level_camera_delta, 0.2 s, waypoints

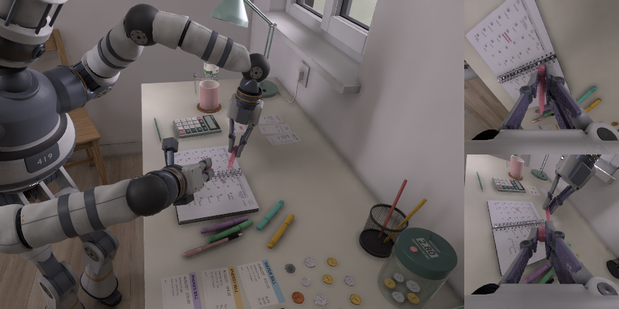R -45 477 590, 34 43 84, 92 -36 -19, 11. L 34 522 748, -16 99 -3, 97 15 -18, 12. Camera 635, 3 59 81, 100 -4 0

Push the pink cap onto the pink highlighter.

R511514515508495484489 L492501490481519514488
